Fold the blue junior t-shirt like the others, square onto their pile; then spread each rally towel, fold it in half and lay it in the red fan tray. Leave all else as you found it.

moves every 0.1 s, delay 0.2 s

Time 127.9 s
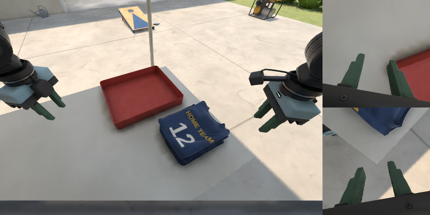C550 R576583302500600500518500598039e638545258 L419583313500600500518500598040e366529257 E500550

B487537518
B487538518
B487539518
B486540518
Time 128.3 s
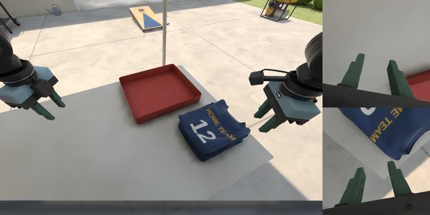C550 R576583302500600500518500598039e638545258 L419583313500600500518500598040e366529257 E500550

B486540519
B486540519
B486540519
B486540520
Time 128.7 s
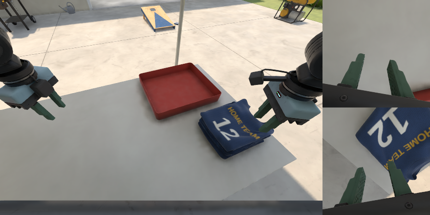C550 R576583302500600500518500598039e638545258 L419583313500600500518500598040e366529257 E500550

B486541520
B485541519
B485541519
B486540519
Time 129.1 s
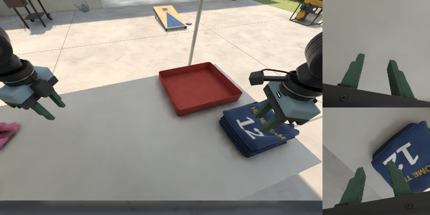C550 R576583302500600500518500598039e638545258 L419583313500600500518500598040e366529257 E500550

B486540519
B486540519
B486540519
B486539519
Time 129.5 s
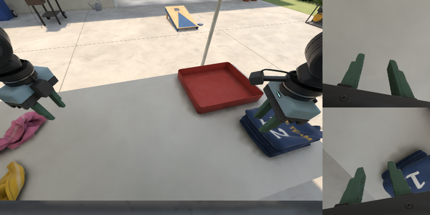C550 R576583302500600500518500598039e638545258 L419583313500600500518500598040e366529257 E500550

B486539518
B487538518
B487537518
B488536517
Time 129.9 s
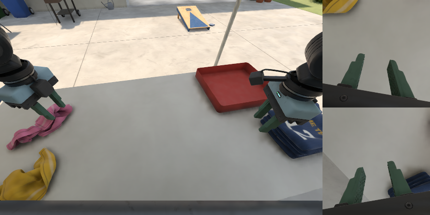C550 R576583302500600500518500598039e638545258 L419583313500600500518500598040e366529257 E500550

B488535516
B488534516
B488533516
B489532515
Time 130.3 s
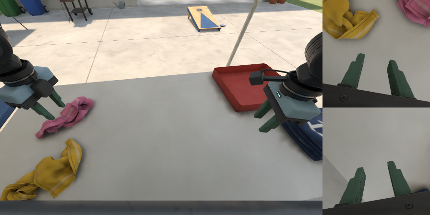C550 R576583302500600500518500598039e638545258 L419583313500600500518500598040e366529257 E500550

B490530515
B490529514
B490528513
B491526512
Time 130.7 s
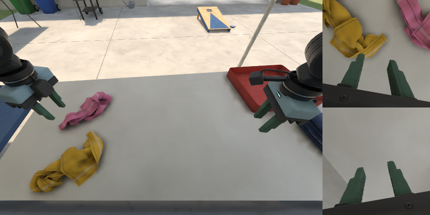C550 R576583302500600500518500598039e638545258 L419583313500600500518500598040e366529257 E500550

B492525512
B492523511
B492521510
B493520509
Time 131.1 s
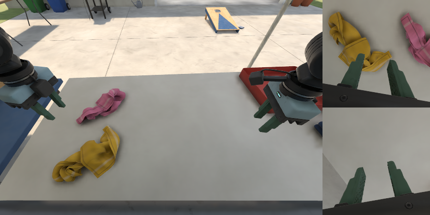C550 R576583302500600500518500598039e638545258 L419583313500600500518500598040e366529257 E500550

B494518509
B495516508
B495514507
B496512505
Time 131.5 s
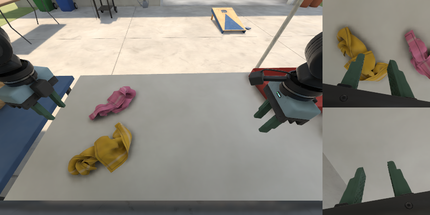C550 R576583302500600500518500598039e637545258 L419583313500600500518500598040e365529256 E500550

B496510505
B497509504
B498507503
B499505502
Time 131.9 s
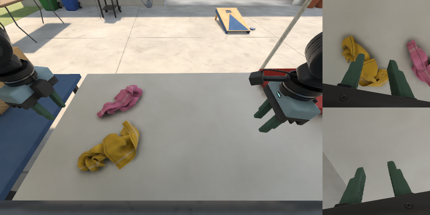C550 R576583302500600500518500598039e638545258 L419583313500600500518500598040e366529257 E500550

hold
hold
hold
R499500500500501500500
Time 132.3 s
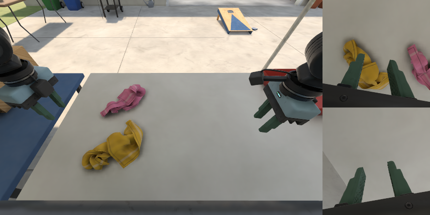C550 R576583302500600500518500598039e638545258 L419583313500600500518500598040e366529257 E500550

R496501499500503500500 L500500501500501500500
R494501499500504500500 L501501502500502500500
R493501499500505500500 L502501502500502500500
R491502499500507500500 L502501502500502500500
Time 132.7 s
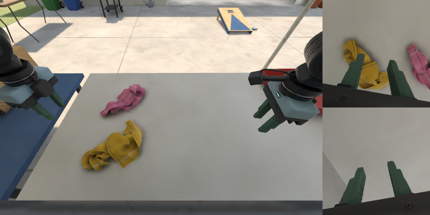C550 R576583302500600500520500598039e638545258 L419583313500600500518500598040e366529257 E500550

R488502498500508500500 L502501503500503500503
R485503498500510500500 L503502504500504500500
R483504497500512500500 L504503505500505500500
R480505497500514500500 L505504505500505500500
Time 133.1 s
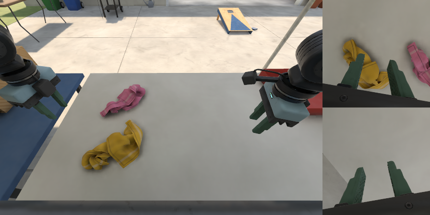C550 R572584301500600500529500596039e636545261 L420583314500600500522500598043e367528258 E500550

R477505497500515501500 L506504505500506500500
R475506497500516501500 L507504506500506500500
R474506496500517500500 L508505506500506500504
R474506496500518500500 L508506507501506500500
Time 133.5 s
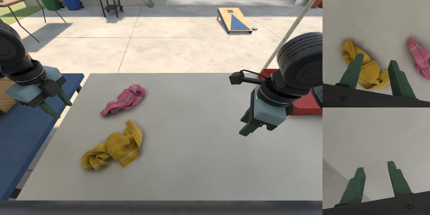C550 R564586300500600500545500589039e632546268 L422585315500600500528500596043e368528261 E500550

R473507497500517501500 L508506507501507500500
R472508497500517501500e480501519 L509506506500507500500
R472508497500517500500 L510506506500506500500
R472507497500517500500 L511507506500506500500
